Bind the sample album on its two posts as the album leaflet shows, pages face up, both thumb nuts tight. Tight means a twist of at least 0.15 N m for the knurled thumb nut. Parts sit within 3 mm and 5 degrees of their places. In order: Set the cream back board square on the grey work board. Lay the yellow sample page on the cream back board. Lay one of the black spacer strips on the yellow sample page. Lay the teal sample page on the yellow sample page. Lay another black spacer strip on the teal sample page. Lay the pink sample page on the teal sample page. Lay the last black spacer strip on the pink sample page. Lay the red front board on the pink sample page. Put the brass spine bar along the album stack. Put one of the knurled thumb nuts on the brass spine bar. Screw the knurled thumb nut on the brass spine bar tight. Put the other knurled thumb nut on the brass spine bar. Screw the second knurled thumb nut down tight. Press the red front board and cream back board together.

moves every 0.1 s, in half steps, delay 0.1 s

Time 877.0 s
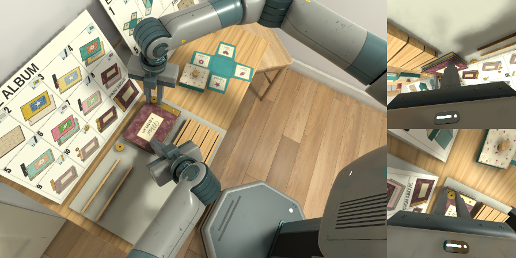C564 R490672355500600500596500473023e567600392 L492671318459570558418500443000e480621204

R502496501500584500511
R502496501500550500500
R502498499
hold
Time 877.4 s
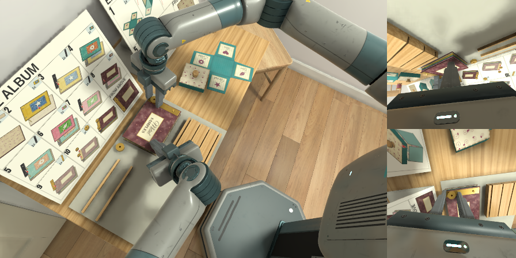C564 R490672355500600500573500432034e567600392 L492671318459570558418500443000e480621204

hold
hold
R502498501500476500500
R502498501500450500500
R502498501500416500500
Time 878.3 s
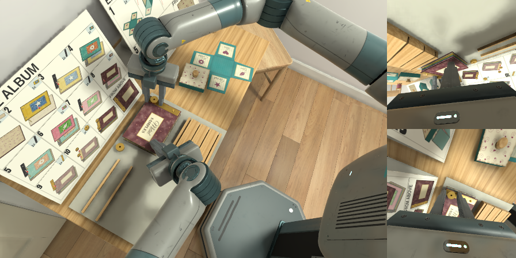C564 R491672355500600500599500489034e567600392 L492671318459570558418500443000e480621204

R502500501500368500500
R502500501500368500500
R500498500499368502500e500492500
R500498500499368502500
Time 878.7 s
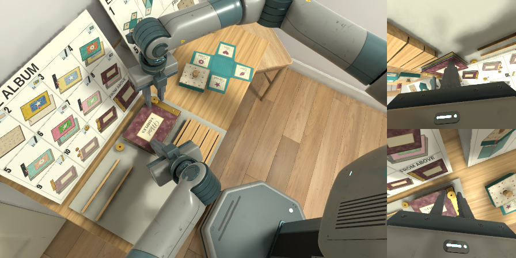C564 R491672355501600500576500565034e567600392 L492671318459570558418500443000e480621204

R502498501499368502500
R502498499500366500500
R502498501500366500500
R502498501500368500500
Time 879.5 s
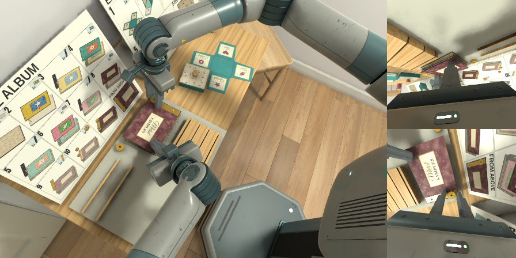C564 R491672355500600500429500570034e567598392 L492671318459570558418500443000e480621204

R502498501500368500500
R500498500500368500500
R500498500500366500500
R502498501500366500500
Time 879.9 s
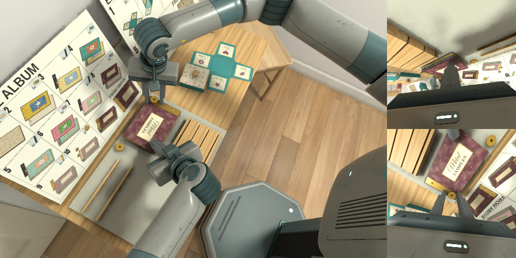C564 R491672355500600500400500495034e567598392 L492671318459570558418500443000e480621204

R502498501500368500500
R502498501500368500500
R502498499500368500500
R502498499500368500500
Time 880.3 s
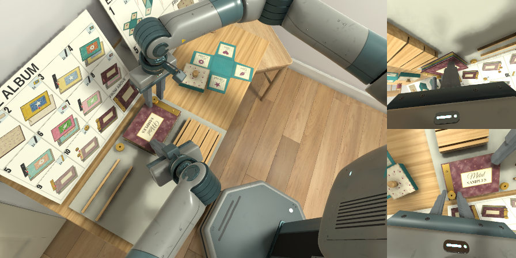C564 R490672355500600500436500423034e567598392 L492671318459570558418500443000e480621204

R502498499500372500500
R502500501500390500500
R502500501500416500500
R502500501500450500500
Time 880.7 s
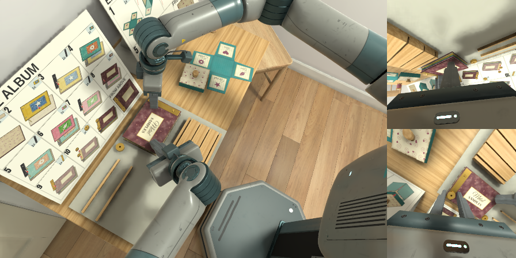C564 R491672355500600500510500400034e567598392 L492671318459570558418500443000e480621204

hold
hold
R500498500500500500465
hold
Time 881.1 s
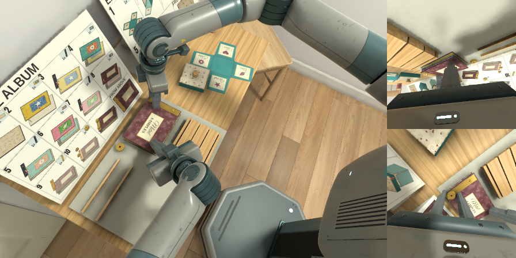C564 R491672355500600500531500405034e567598392 L492671318459570558418500443000e480621204

hold
R502498499
hold
hold
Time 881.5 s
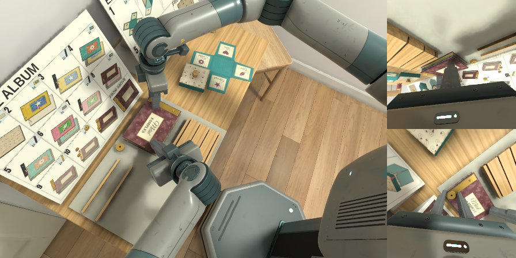C564 R490672355500600500531500405024e567598392 L492671318459570558418500443000e480621204

R502498499500504500500
R502498499502522501500e499496498
R502498501502548501500
R502498501500582500500
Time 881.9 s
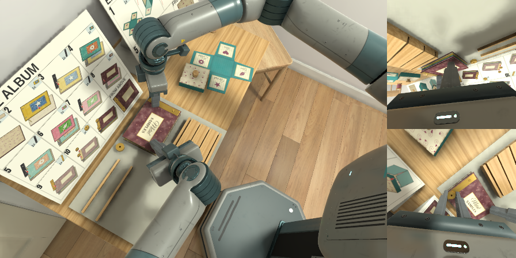C564 R490672355500600500527500404024e567597392 L492671318459570558418500443000e480621204

R502498501500610500500
R502498501500626500500
R502498501500632500500
R502498501500632500500
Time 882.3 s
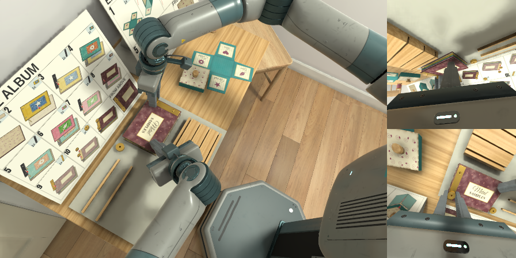C564 R491672355500600500467500405024e567598392 L492671318459570558418500443000e480621204

R502498499500632500500
R502498499500632500500e495494496
R502498499500632500500
R502498499500632500500
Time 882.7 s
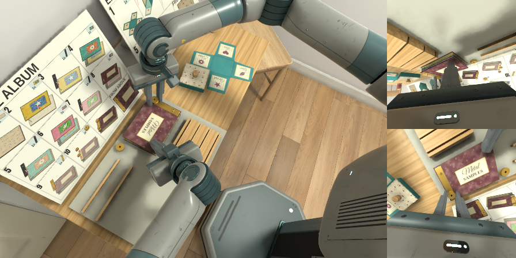C564 R491672355500600500408500460024e567598392 L492671318459570558418500443000e480621204

R502498501500634500500
R502498501500634500500
R502498501500634500500
R502498501500632500500
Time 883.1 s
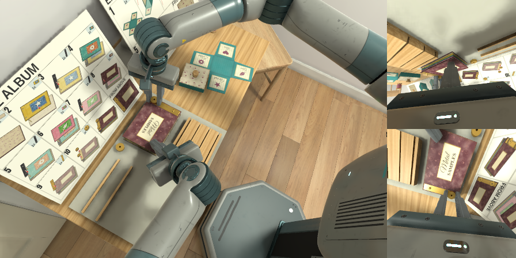C564 R491672355500600500409500540024e567597392 L492671318459570558418500443000e480621204

R502498501500632500500
R502498499500632500500
R502496499500634500500
R502496499500634500500
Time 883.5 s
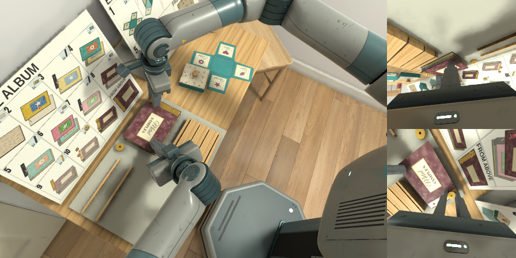C564 R491672355500600500468500595024e567598392 L492671318459570558418500443000e480621204

R500496500498632499500
R500496500498632499500
R500496500500632500500
R502496501500634500500
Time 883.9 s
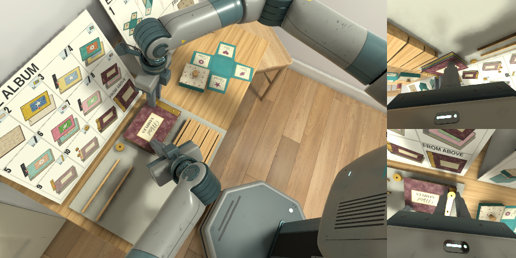C564 R491672355500600500548500588024e567599392 L492671318459570558418500443000e480621204

R502496501500634500500
R502498501500632500500
R502496501500632500500
R502496501500632500500
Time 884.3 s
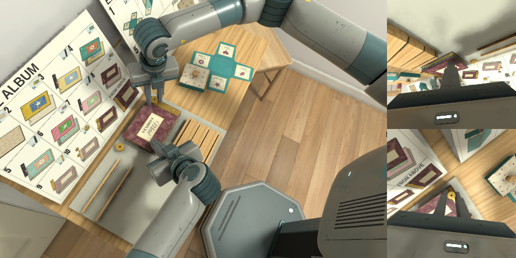C564 R490672355500600500597500524024e567599392 L492671318459570558418500443000e480621204

R502496499500630500500
R502496499500610500500
R502498499500584500511
R502498499500550500500
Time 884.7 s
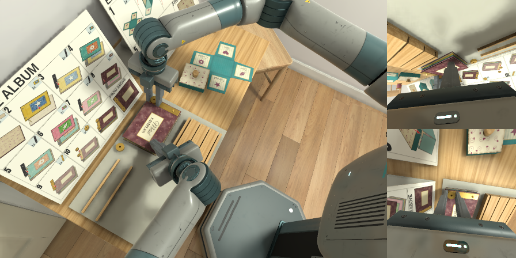C564 R490672355500600500586500448024e567600392 L492671318459570558418500443000e480621204

hold
hold
R502498501
hold
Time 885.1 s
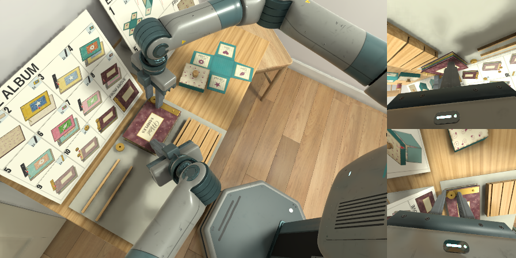C564 R490672355500600500572500431035e567601392 L492671318459570558418500443000e480621204

R502498501
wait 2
R502498501500478500500
R502498501500450500500e497494497
R502498501500416500500
R502498499500390500500
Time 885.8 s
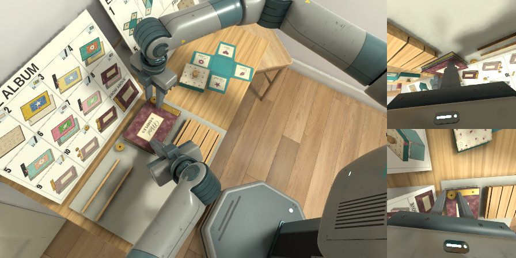C564 R491672355500600500580500441035e567600392 L492671318459570558418500443000e480621204

R502500499500374500500
R501498498500368500500
R500498500500368500500
R500498500500368500500
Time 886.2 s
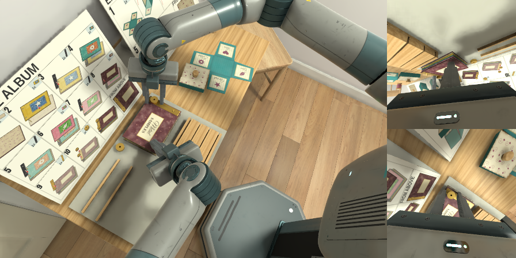C564 R491672355500600500600500509035e567599392 L492671318459570558418500443000e480621204

R502500501499368502500
R502498501499368502500
R502498501500368500500
R502498501500366500500
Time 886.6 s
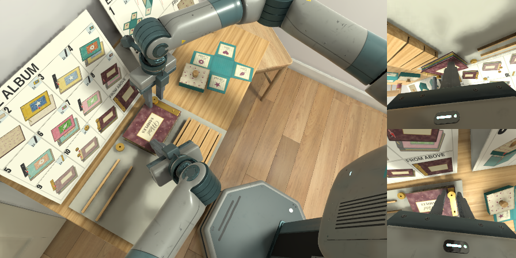C564 R491672355500600500561500579035e567599392 L492671318459570558418500443000e480621204

R502498499500366500500
R502498501500368500500
R502498501500368500500
R502500501500368500500
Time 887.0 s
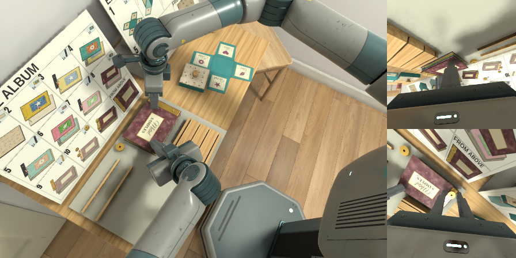C564 R491672355500600500482500598035e567599392 L492671318459570558418500443000e480621204

R502498499500368500500
R502498499500368500500
R500498500500366500500
R502498501500366500500
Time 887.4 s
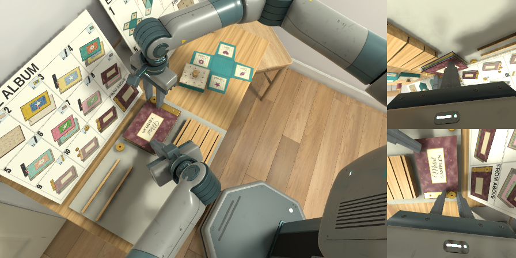C564 R491672355500600500416500554035e567598392 L492671318459570558418500443000e480621204

R502498501500368500500e497496497
R502498499500368500500
R502498501500368500500
R501500498500366500500
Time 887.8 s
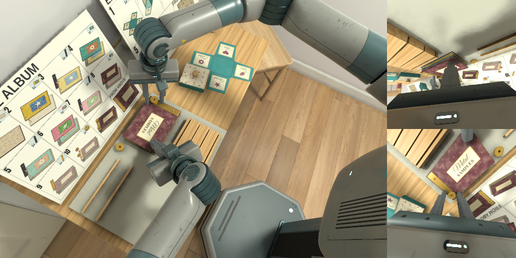C564 R491672355500600500403500474035e567597392 L492671318459570558418500443000e480621204

R502498501500368500500
R502498499500368500500
R502498501500368500500
R500498500500370500500
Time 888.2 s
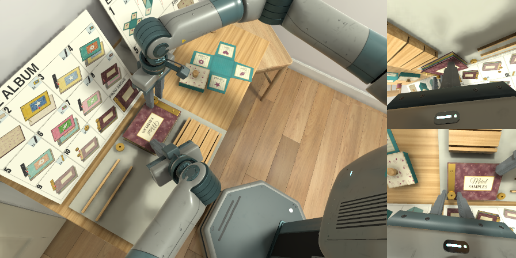C564 R491672355500600500453500411035e567597392 L492671318459570558418500443000e480621204

R500498500500390500500
R502498499500416500500
R502498499502450501500
hold
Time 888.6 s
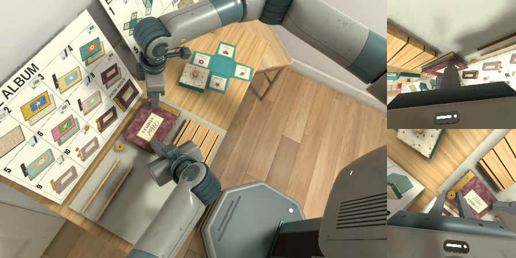C564 R490672355500600500522500402035e567597392 L492671318459570558418500443000e480621204

hold
R502500501500500500465
hold
hold
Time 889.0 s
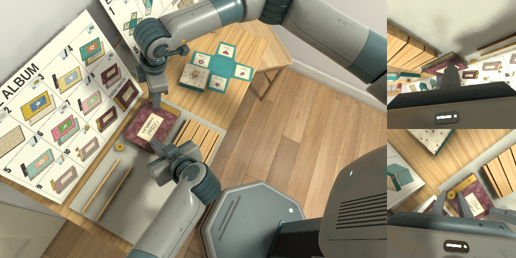C564 R491672355500600500531500405035e567597392 L492671318459570558418500443000e480621204

hold
R502498501500504500500
R502498501500524500500
R502498501500548500500
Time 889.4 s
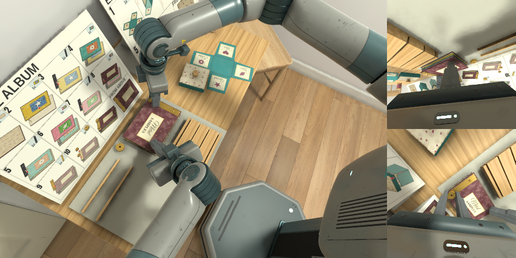C564 R491672355500600500530500405024e567597392 L492671318459570558418500443000e480621204

R502498501500582500500
R502498501500610500500
R502498501500626500500e497496497
R502498501500632500500
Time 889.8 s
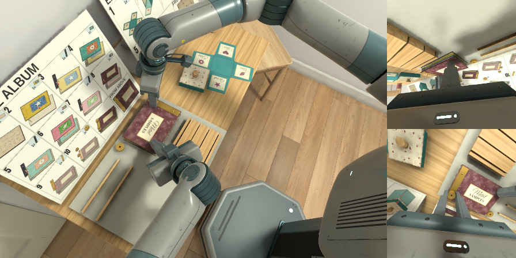C564 R491672355500600500477500403024e567598392 L492671318459570558418500443000e480621204

R502498501500632500500
R502498501500632500500
R502498501500632500500
R502498501500634500500
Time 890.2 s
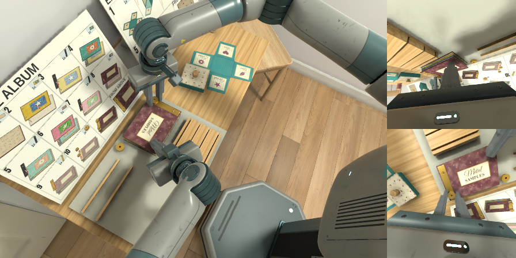C564 R491672355500600500413500450024e567597392 L492671318459570558418500443000e480621204

R502498501500634500500
R502498501500634500500
R502498501500632500500
R502498501500632500500
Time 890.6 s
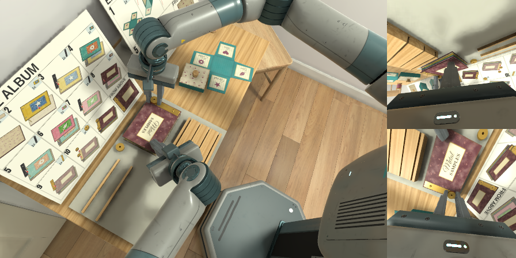C564 R491672355500600500405500531024e567598392 L492671318459570558418500443000e480621204

R502498501500632500500
R502498501500634500500
R502498501500634500500
R502498501500632500500
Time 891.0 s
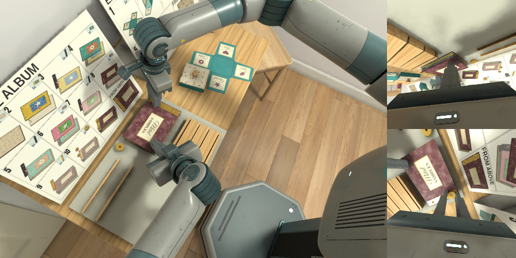C564 R490672355500600500458500591024e567598392 L492671318459570559418500443000e480621204

R502498501500632500500
R502498501500632500500 L502506499
R502498499500634500500e497496497
R502498499500634500500
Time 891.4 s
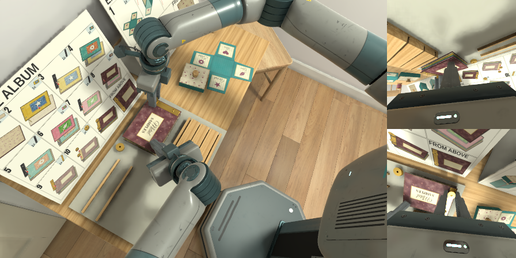C564 R490672355500600500538500592024e567599392 L492671318459570559418500443000e480621204

R502498499500632500500
R502498499500632500500
R502498501500632500500
R502498501500632500500
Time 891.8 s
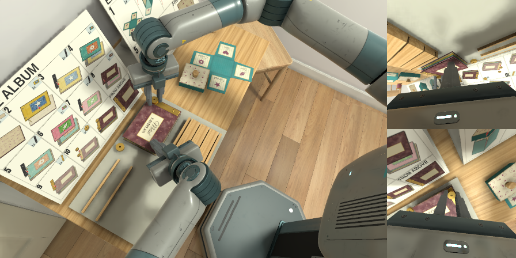C564 R491672355500600500594500534024e567598392 L492671318459570558418500443000e480621204

R502498501500632500500
R502498501500630500500
R502498499500610500500
R502498499500584500511
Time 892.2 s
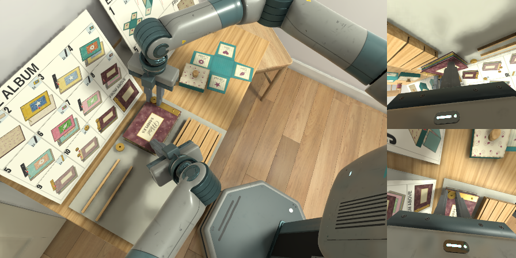C564 R491672355500600500589500455024e567599392 L492671318459570559418500443000e480621204

R502498499500550500500
hold
hold
hold
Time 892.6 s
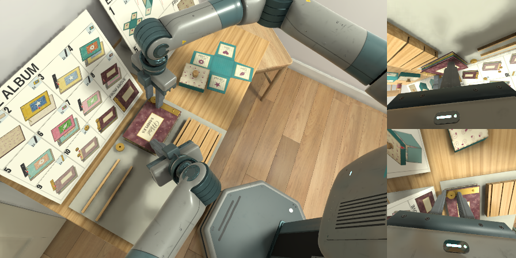C564 R491672355500600500572500431035e567600392 L493671318459570559418500443000e480621204

hold
R502498501500478500500
R502498501500450500500
R500498500500416500500
R500498500500390500500
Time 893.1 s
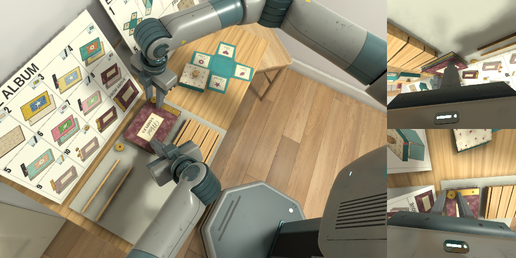C564 R491672355500600500580500441035e567600392 L493671318459570559418500443000e480621204

R500498500500374500500
R502498501500368500500
R502498501500368500500
R502498501500368500500
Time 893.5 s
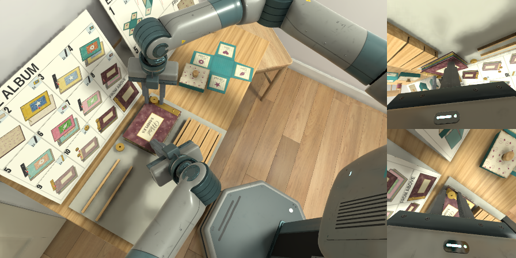C564 R490672355500600500600500509035e567599392 L493671318459570559418500443000e480621204

R502498501500368500500
R502498499500366500500
R502500499500366500500
R501500498500366500500
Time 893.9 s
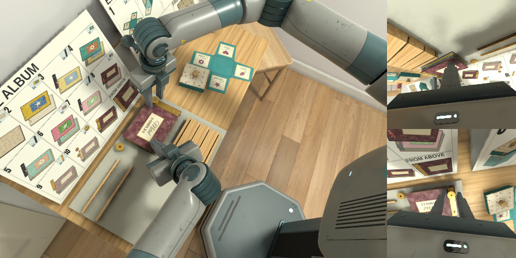C564 R491672355500600500561500580035e567599392 L493671318459570559418500443000e480621204

R500498500500368500500
R502498501500368500500
R502498501500368500500
R502498501500368500500e497494497
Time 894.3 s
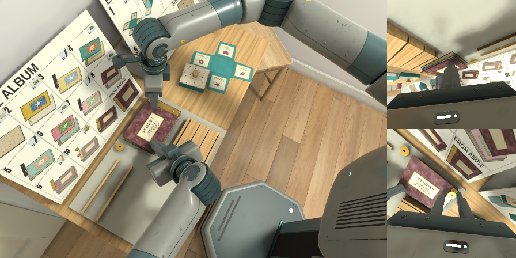C564 R490672355500600500482500598035e567599392 L493671318459570559418500443000e480621204

R502498501500368500500
R502498501500368500500
R502500501498366499500
R502498501498366499500
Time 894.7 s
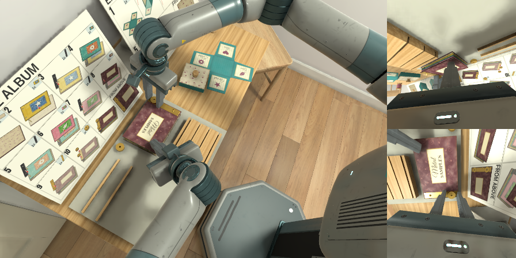C564 R491672355500600500416500554035e567597392 L493671318459570559418500443000e480621204

R502498501500368500500
R502498499500368500500
R501498498500368500500
R501498498500366500500
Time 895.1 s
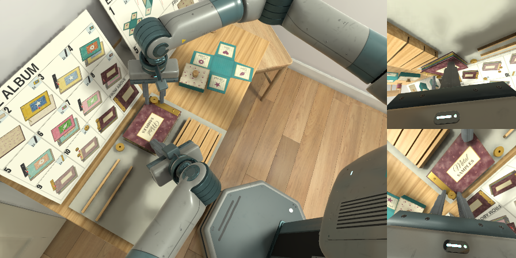C564 R491672355500600500403500474035e567597392 L493671318459570559418500443000e480621204

R502498501500366500500
R502498501500368500500
R502498501500368500500
R502498501500372500500
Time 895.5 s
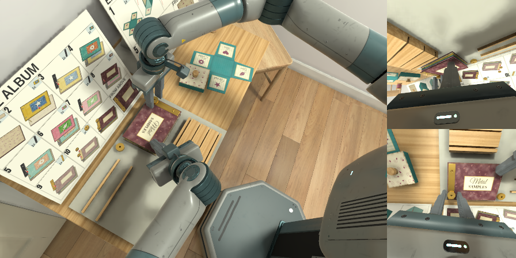C564 R491672355500600500454500411035e567597392 L493671318459570559418500443000e480621204

R502500501500390500500
R502500501500416500500
R501498498500450500500
R501498498
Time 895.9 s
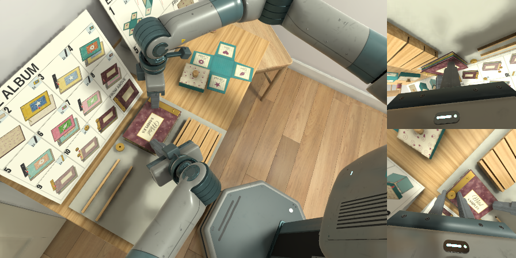C564 R491672355500600500522500402035e567597392 L493671318459570559418500443000e480621204

hold
R502498501500500500465
hold
hold
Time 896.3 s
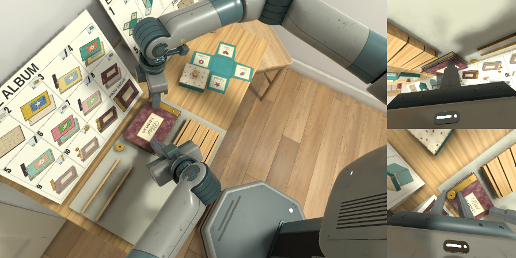C564 R490672355500600500532500405024e567597392 L493671318459570558418500443000e480621204

hold
R502498501500504500500
R502498501500522500500
R502498501500548500500
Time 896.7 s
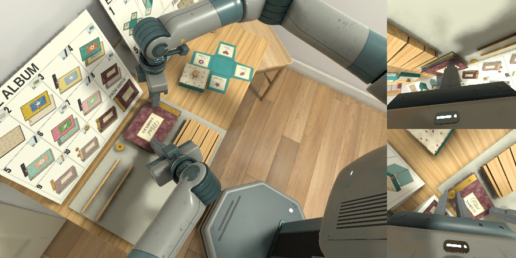C564 R490672355500600500530500405023e567597392 L493671318459570559418500443000e480621204

R502498501500584500500
R502498501502610501500
R502498501502626501500e497498497
R502498501500630500500
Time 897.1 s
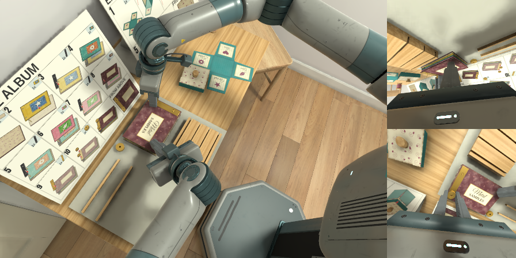C564 R490672355500600500478500403023e567598392 L493671318459570559418500443000e480621204

R502498499500632500500
R502498499500632500500
R502498499500634500500
R502498499500634500500
